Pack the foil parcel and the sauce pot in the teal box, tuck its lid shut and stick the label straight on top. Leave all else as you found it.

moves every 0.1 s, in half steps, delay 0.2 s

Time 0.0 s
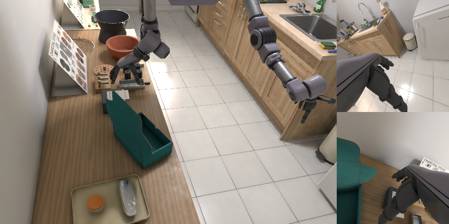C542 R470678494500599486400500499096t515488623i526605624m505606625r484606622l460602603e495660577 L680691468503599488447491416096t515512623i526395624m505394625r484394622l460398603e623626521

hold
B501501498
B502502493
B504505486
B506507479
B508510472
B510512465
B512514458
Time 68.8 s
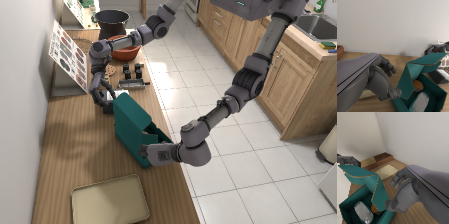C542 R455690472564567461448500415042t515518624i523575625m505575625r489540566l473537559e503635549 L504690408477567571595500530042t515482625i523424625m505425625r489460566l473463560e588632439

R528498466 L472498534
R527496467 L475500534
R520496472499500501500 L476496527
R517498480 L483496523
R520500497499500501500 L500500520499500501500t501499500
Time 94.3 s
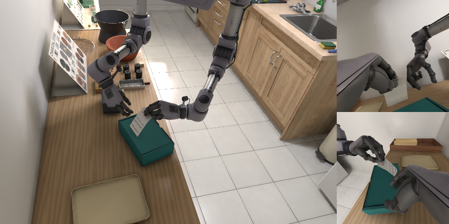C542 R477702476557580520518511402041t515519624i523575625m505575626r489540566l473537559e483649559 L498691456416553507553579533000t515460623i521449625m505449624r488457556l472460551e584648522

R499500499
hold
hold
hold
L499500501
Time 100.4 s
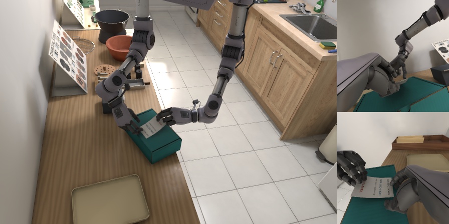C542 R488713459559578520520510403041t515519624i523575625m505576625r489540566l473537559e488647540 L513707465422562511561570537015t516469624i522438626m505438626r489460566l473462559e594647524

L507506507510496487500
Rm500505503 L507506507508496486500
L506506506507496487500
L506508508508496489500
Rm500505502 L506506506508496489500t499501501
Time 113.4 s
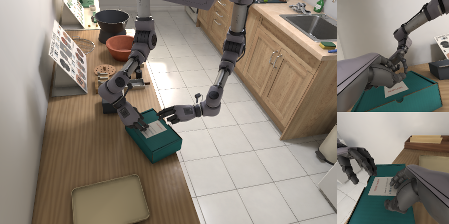C542 R494713464554578532539511408040t515519624i523575625m505574626r489540566l473537559e490646538 L519708469429570511566559547036t562440609i527385619m505392629r489450603l473462579e597645534

Lt488477482l488443488
Li501495494m500490491
Lt494496498m500494493r499492492l499495494
R500496503 L500504497497502497500t497497498l499495495
R500488508501500501500 L500508492493508493500
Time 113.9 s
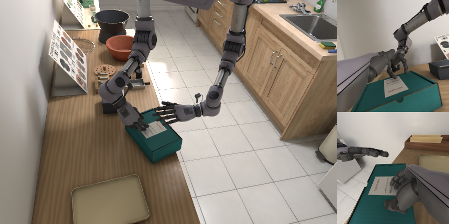C542 R494714464554578532539511408040t515519624i523575625m505573625r489540566l473537559e490646538 L519708469429570511566559547031t558398576i530358598m505347603r480359601l457382589e597645534

R492482526m500501500 L500514483489516489500m500501500
R479484550503502500500 L500522475484522485500t501500500m500501500l500499499
R471496567 L498526470480524480500t501500500m500496495l500499498
R469508565 L497526472480526480500
R478516548 L498524470480526480500t498500500
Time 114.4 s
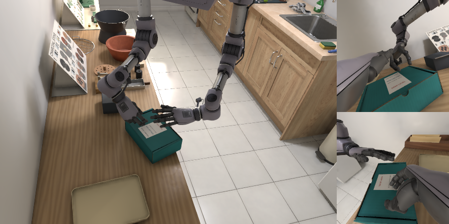C542 R490711473553578532538512408040t515519624i523575625m505574625r489540566l473537559e490648547 L519713464439578512578556530027t557396574i530357597m505352609r480355598l456377585e593647526

R489520523 L498526470480526480500l500499499
R499518504 L500526472480526480500m500497496
L498526470480526480500m500501500
L498528473481524479500l500499498
Rm500503501 L497532475483520480500m500496495
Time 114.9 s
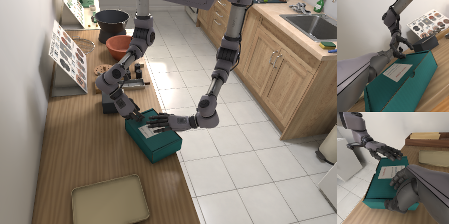C542 R488714480554578532538512408039t515519624i523575625m505572624r489540566l473537559e487648552 L519720457456589509590544501028t555396574i530357597m505350607r480355598l456377585e586649515

L498532482487514487500
L497532489493508493500l500499499
Rm500503501 L500532497497504497500
L499528499m500501500l500498498
Rm500504502 L510522507l500498498
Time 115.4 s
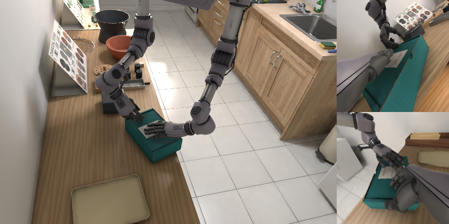C542 R488714480554578532538512408040t515519624i523575625m505573624r489540566l473537559e487648552 L519728452466594505593534486028t555396574i530357597m505349606r480355598l456378586e580649509

L524512518m500498498
Rm500505502 L540510531m500498498
L545508534m500499498
L543504531m500499498
Rm500505502 L541504532m500500499
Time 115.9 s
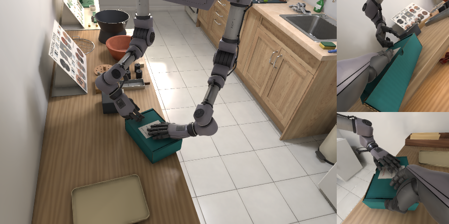C542 R487714480554578532538512408040t515519624i523575625m505573625r489540566l473537559e487648552 L524732456465594504593535486030t555396574i530357596m505345601r480355597l456377585e583649509

Rm500506502 L541504532i500501501m500500499
L543504531m500501499
Rm500506502 L537504528m500500499r500501502
L531504525i500501502m500501499
Rm500507502 L523504517i500501502m500500498r500501501
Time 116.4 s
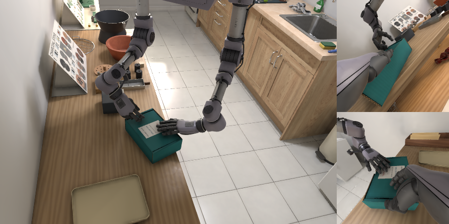C542 R487714480554578532538512408040t515519624i523575625m505573625r489540566l473537559e487648552 L535732463465594504593535486030t555396574i530357597m505345601r480355597l456377585e591648516

Li500501501m500499497r500504504
R499506501501500501500 Lm500498496r500502501
Rm500507502 Lm500498495r500501500
Rm500508502 L504504504m500497493r500500499
R494506500 L499504501m500497493r500500499
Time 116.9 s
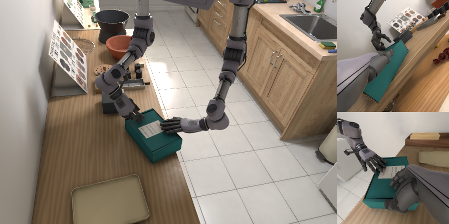C542 R487714480554578532538512408040t515519624i523575625m505573625r489540566l473537559e487648552 L538732465465594504592535486030t555396574i530357597m505345601r480356599l456377585e595648518

R486504494 L490504499m500500498r500501499
R474504492 L477504494m500502504r500501499
R465506487 L466504489r500501499
R463506489m500507502 L463502489m500503505r500501498
R467506490 L470504490r500500497
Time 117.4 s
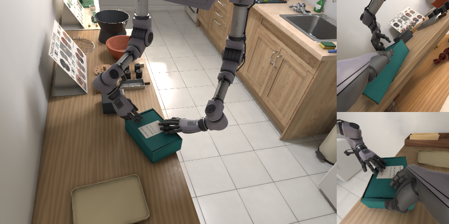C542 R484714478554578532539511408041t515519624i523575625m505575625r489540566l473537559e483649550 L534732464465593504592536486031t555396574i530357597m505344599r480355598l456377585e592648517

R477506497 L480504494i500501502r500501498
Rm500505502 Lm500502503r500500498
R493508501 L496502501m500503503
Rm500504502 Lm500504504r500500501
Rm500504502 Lr500500503
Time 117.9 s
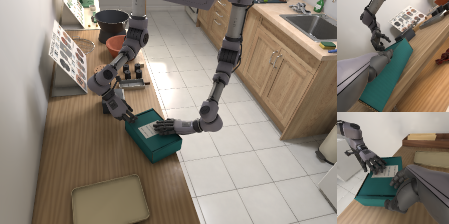C542 R480713477554578532539511408041t515519624i523575625m505577626r489540566l473537559e479649549 L530732463465593505592536486031t555396574i530356596m505344600r480355594l456377585e589649515

R497500503t500495500i500504500m500509501 L506496506r500498500
R497486503t500492500i501508500m500514501 L514486514501498496500r500501502
R503464508503500503500t500489500i501510500m500517500 L534482528503498494500i500502502m500503504r500501502
R507442518503500503500t500489500i501511500m500510499 L560482542501498496500i500500499
R509432537503500503500t500489500i501510500 L580490553m500499499
